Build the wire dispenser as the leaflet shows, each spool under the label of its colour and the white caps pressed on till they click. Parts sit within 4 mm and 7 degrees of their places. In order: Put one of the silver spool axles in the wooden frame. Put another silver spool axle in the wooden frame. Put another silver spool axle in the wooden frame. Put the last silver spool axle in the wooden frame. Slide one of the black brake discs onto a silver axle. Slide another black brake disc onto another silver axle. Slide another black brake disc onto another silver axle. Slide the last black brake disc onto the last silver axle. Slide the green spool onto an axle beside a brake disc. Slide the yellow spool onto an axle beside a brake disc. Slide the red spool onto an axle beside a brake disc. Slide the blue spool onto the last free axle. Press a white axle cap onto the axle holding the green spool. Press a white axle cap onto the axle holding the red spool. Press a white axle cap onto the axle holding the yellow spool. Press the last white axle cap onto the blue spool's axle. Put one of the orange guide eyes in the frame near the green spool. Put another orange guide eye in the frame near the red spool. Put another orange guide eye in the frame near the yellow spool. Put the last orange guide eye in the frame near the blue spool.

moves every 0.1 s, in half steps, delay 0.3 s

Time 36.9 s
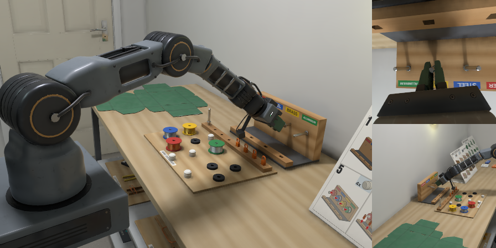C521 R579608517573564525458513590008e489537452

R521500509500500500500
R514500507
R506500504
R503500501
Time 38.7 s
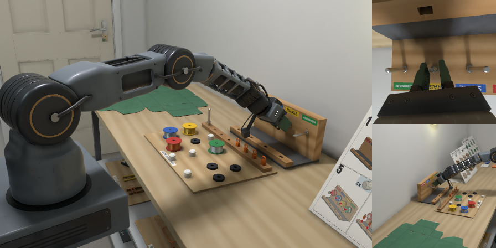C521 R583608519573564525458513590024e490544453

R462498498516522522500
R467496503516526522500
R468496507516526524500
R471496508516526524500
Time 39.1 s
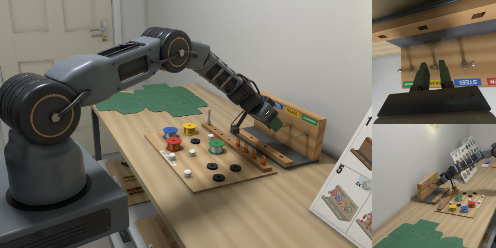C521 R575608517569569522467504594024e488534453

R472496510516526524500
R471496514516526522500
R472496516517526521500
R472496516518526523500
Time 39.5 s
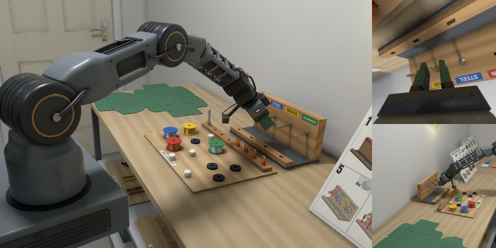C521 R568607518561577517487488598024e486531454

R473494518516526524500
R473496518516524524500
R472496521517524521500
R472494522517526521500
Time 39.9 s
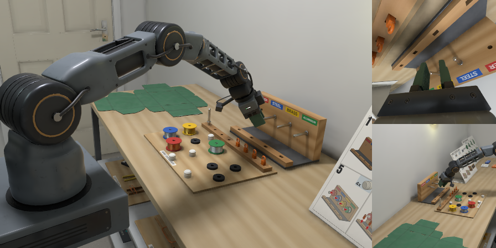C521 R562605522551584517510475596024e484531455

R471494525518526523500
R473494524518526523500
R473494524517526521500
R471494525517524521500
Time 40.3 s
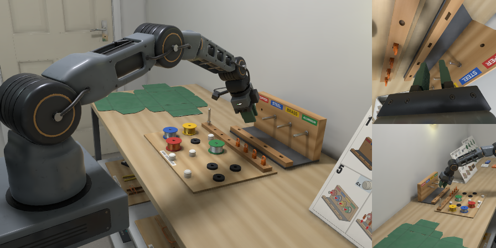C521 R556604527540590519533467588024e484533456

R470494528518524523500
R471494529518526523500
R472494531517526521500
R472494531517524521500
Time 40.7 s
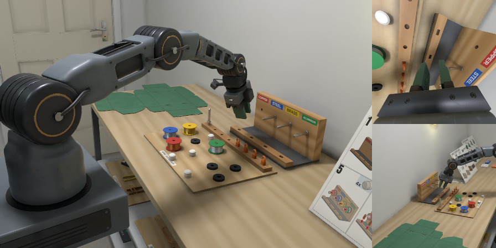C521 R550603532530592525555463575024e483534457

R471494529518524523500
R470494532518526523500
R471492534517526521500
R471492534517526521500
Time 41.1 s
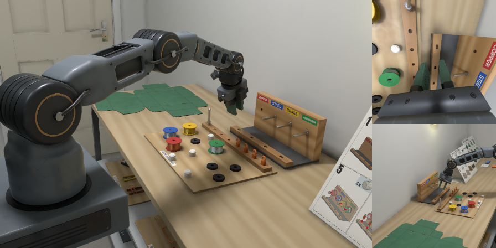C521 R544602539520593532574464558024e482536458

R470492532519524520500
R469492535520524522500
R469492535518526523500
R471494534517526521500
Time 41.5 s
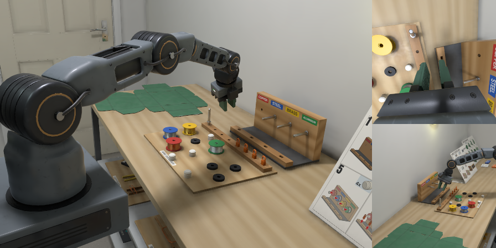C521 R537600546512590541588471537024e481538460

R470494532519526520500
R470494532519524520500
R471498529517524521500
R474502526516522517500
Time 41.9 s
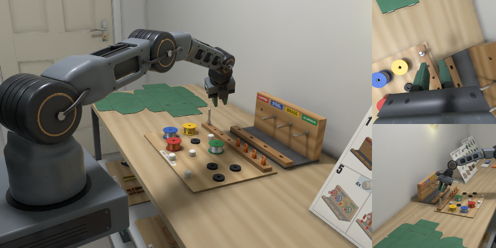C521 R531599553507586551597482515024e479537461

R479504522514518514500
R485510515509512511500
R492518508505506507500
R498520501
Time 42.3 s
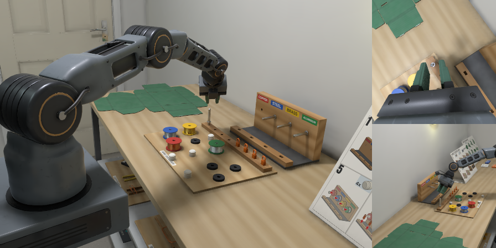C521 R525599559506579561600495497024e477534462

R500514500
R500508500500500500500
hold
hold
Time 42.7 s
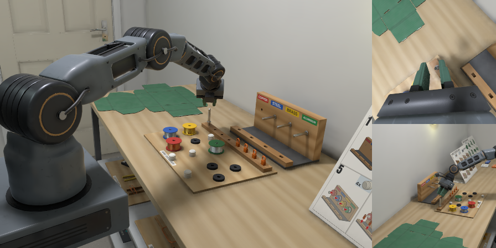C521 R523602561505577563600499492024e476536463

hold
R501514497500502500500
R501528497
R501544497
R502550499
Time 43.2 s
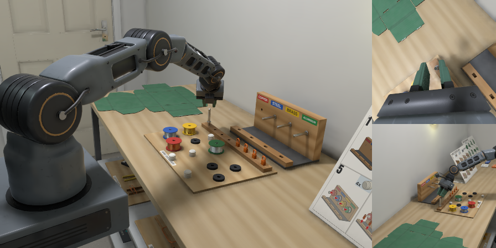C521 R523603561505577563600499492024e476536463

R502546499
R502532499
R500518500
R500508500
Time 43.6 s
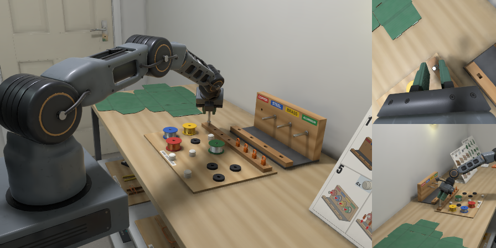C521 R523611560506577563600500491024e477541463

R500502500
R500500500501500502500
R500500500
hold
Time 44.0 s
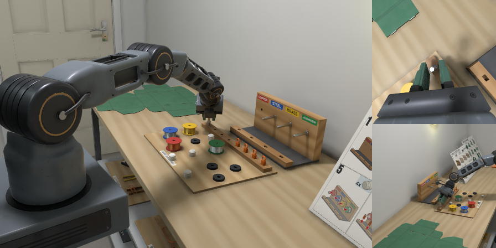C521 R523616560506577563600500491024e477545464

R499500498500500500476
hold
R500500500
hold
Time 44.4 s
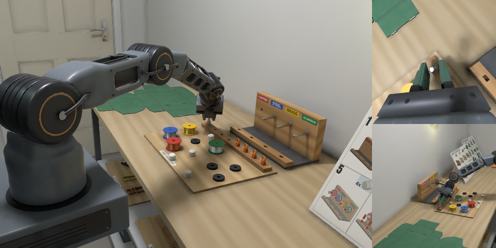C521 R524616561505577563600500491024e477545464

hold
hold
hold
hold
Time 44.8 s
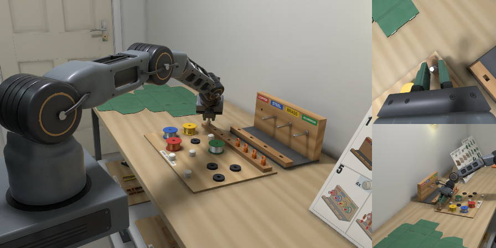C521 R523616560505577563600500491017e477545464

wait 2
R500486500
R499470498
R494450490498500501500
R486438478496498502500
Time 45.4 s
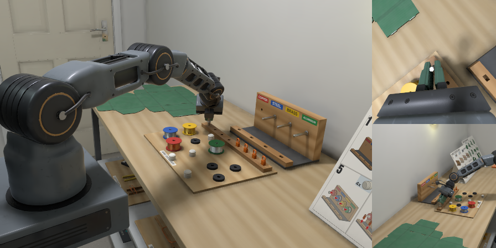C521 R523616560505577563600500491008e477545464

R477428462494498502500
R469424448493498505500
R462422440493496505500
R460424436
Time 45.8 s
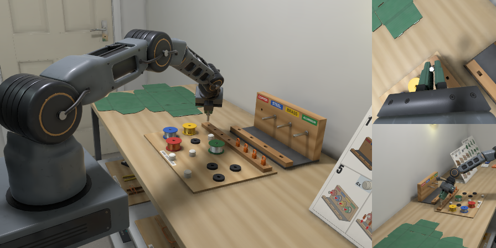C521 R522607558505578563600501492008e476534462

R460424435
R460424436500502500500
R464428439504502498500
R466434445506502498500
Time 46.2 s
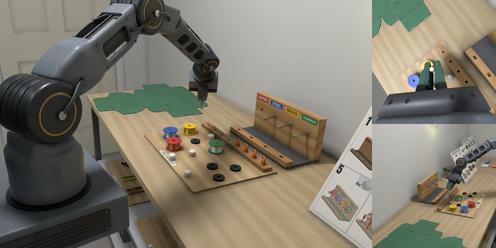C521 R515591546502580560600502493008e472511454

R472444453506502498500
R478452464503502497500
R485466474
R489476485500500500500
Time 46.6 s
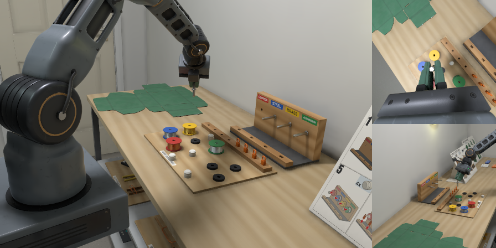C521 R507575533504578562600501492008e463494441

R494486492
R498492494
hold
hold
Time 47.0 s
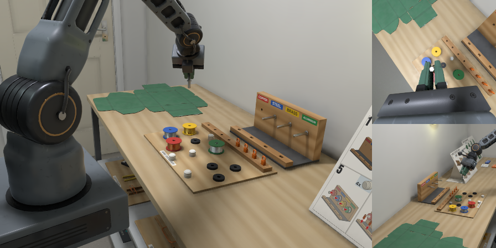C521 R503567527506577563600500491008e458487434

hold
B503500495
B510500481
B519499462
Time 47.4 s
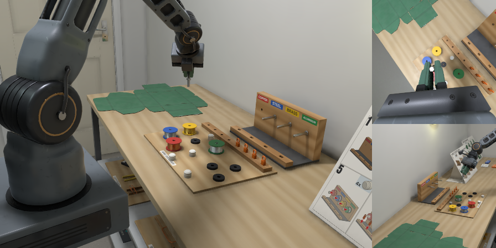C521 R503566526506577563600500491008e458487434

R506502500 B525499450
B525499452
B518499465
B509500482
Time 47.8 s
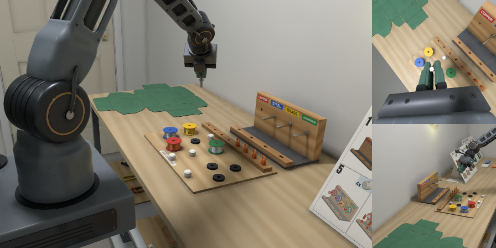C521 R517566523511577562599500484008e464487434

R496498500
hold
hold
hold
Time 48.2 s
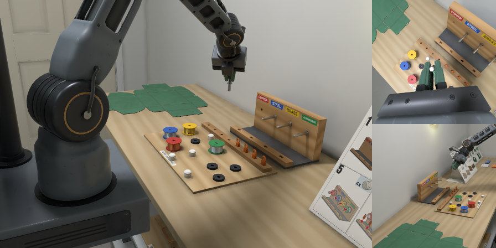C521 R535566517516577561597500475008e475487433

hold
hold
R500506500e500506500
R500518500e500518500
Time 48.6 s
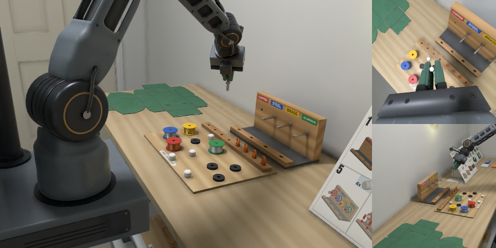C521 R534566518516577561597500475008e475487433

R500532500e500532500
R500542500e500540500
R500552500e503544503
R500548500e503544501
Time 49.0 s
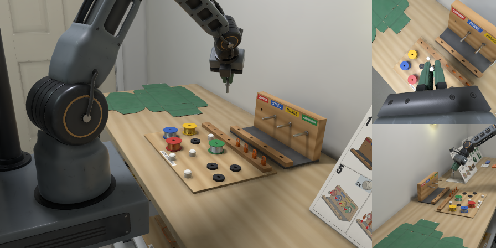C521 R534569518516577561597500475008e475488433

R500544500e500542500
R499540498e499542498
R499542498e499542498
R502542499e500542500
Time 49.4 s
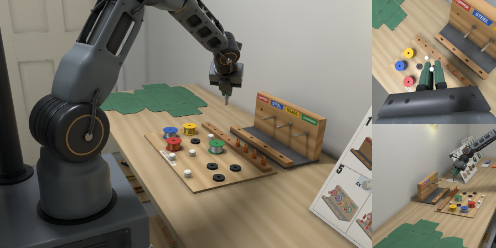C521 R534580518516577561597500475008e475497434

R500542500e500542500
R500540500e500542500
R500538500e499542498
R500540500e500542500
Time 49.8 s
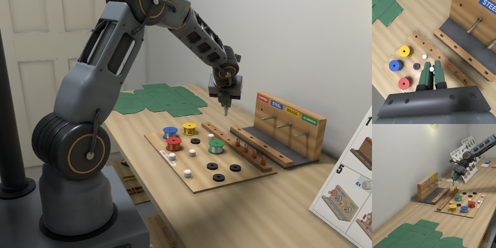C521 R534589517516577561597500475008e475507434

R500538500e500540500
R500534500e497538499
R500520500e497528497
hold
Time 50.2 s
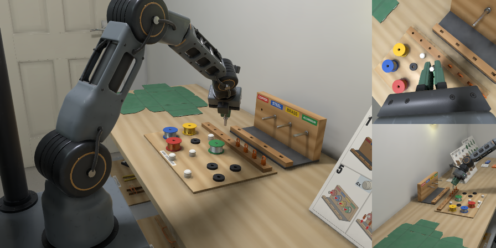C521 R534598517516577561597500475008e475516434

hold
hold
hold
hold
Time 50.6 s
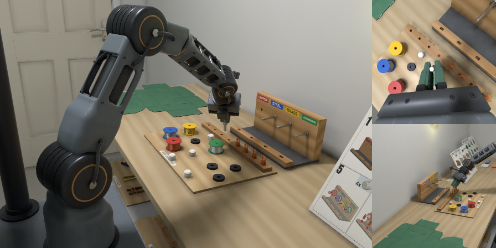C521 R534601517516577561597500475008e475522433

R503502507499498498500
R507504517496494495500
R509506522494490490500
R508506520489484485500
R510506518487480479500
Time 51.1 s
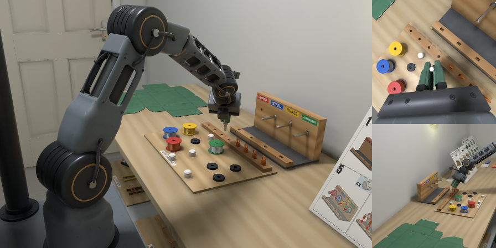C521 R534602519516578561597499477008e475522434

R512506519486478478500
R510506520484476476500
R510504520483476475500
R511504515486476476500
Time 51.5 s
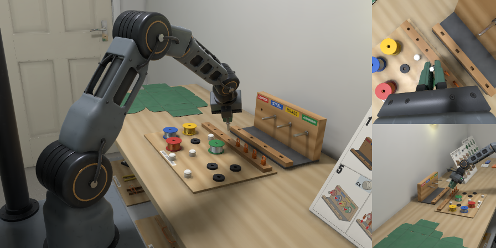C521 R536603523518580557598485490008e477525437

R511504515486476476500
R509506516484476476500
R509504516484476476500
R510502513486476476500
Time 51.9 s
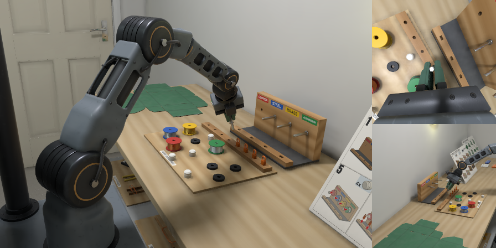C521 R539604527523583551594468511008e478528441

R510502513486476476500
R509504516486476476500
R511504515486476476500
R510502513486476476500
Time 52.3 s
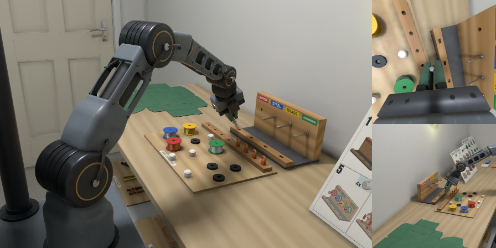C521 R541605530529584546583454532008e479530445

R508502514484476476500
R508502514484476476500
R510502513486476476500
R510504513485476474500
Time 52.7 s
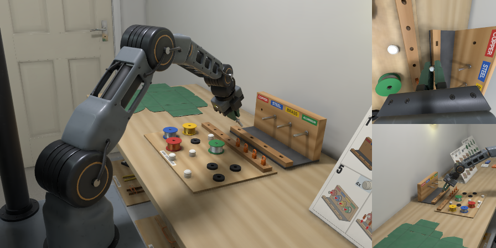C521 R543606533536583542566446552008e479533448

R511502515485474474500
R509500516486474476500
R510502513486476476500
R509502516486476476500
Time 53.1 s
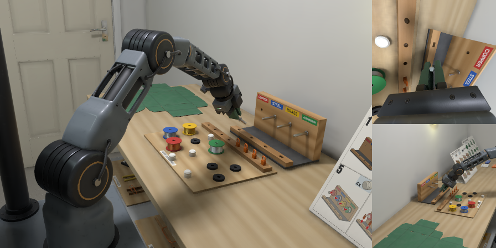C521 R545606537544581539544443569008e479535451

R509502516486476476500
R510502513486476476500
R511502515486476476500
R511500515486476476500
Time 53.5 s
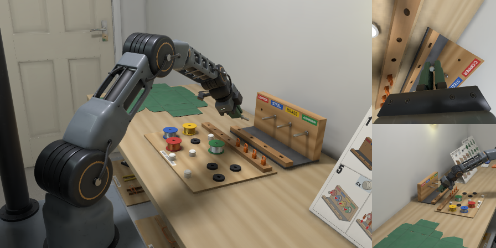C521 R547607540550577540520445581008e479538453

R509502516486476476500
R511502517486474476500
R511502517486476476500
R513502516486476476500
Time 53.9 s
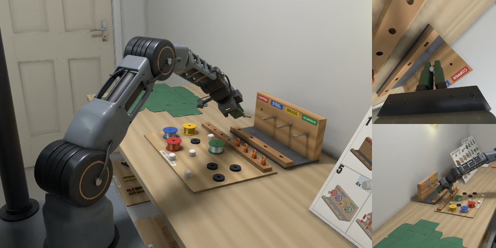C521 R549607543556572541495453588008e479540456

R513500516488478477500
R514500514490482480500
R514502514491486484500
R518500512494492492500
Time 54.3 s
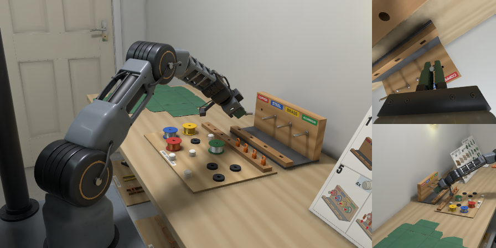C521 R551608547561566545471466589008e480543458

R520500511498496496500
R516500508
R509500505
hold
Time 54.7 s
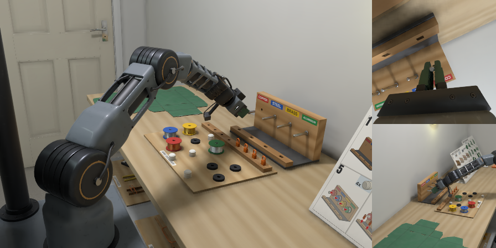C521 R555608550563563547460475588008e481547459

R502498499
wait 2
R506498504
R512496508499498498500
R516498508
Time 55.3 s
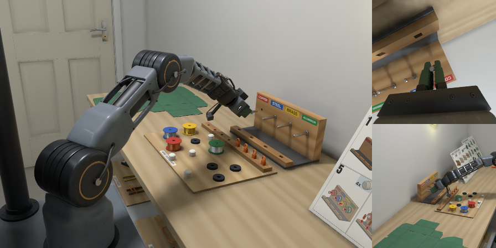C521 R557608551563562547460474588008e482549460

R518498508
R518498508
R516500506
hold
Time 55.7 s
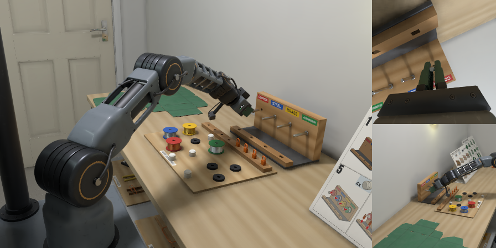C521 R559608552563562547459475588008e484551461

R505498502
R503498501
hold
hold
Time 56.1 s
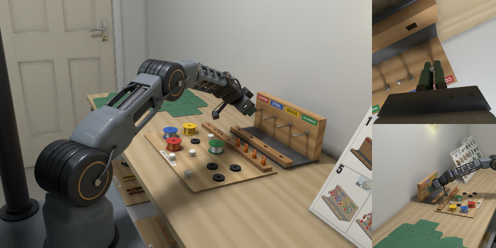C521 R562607554563562547459475588008e485555462

R508498503
R516498508
R522498510
R519498509
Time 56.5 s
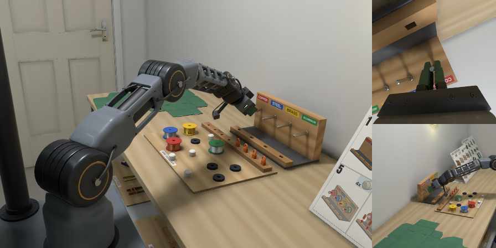C521 R563607554563562547459475588008e485555462

R513498505
R508498503
hold
hold
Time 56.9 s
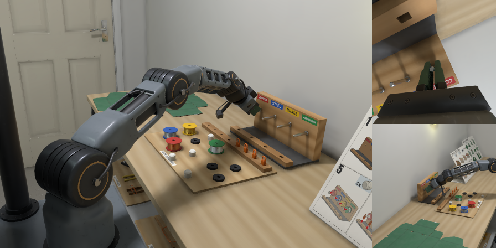C521 R566607556563562547459475588008e488561463

R501498502501500497540
hold
hold
R500502500500500500500
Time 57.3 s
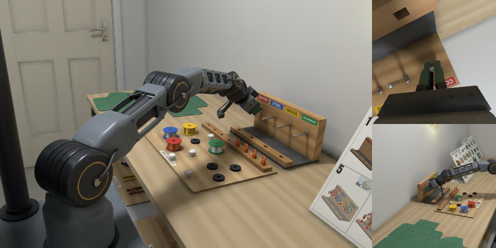C521 R567607556563562547459475588008e488563464

hold
hold
hold
hold
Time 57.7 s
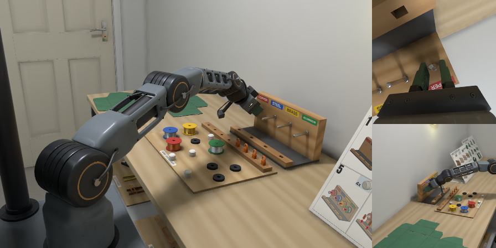C521 R567607556563561547459475588030e488563464

R499498498
R489498494
R477500486499500503500
R467500473498504512500
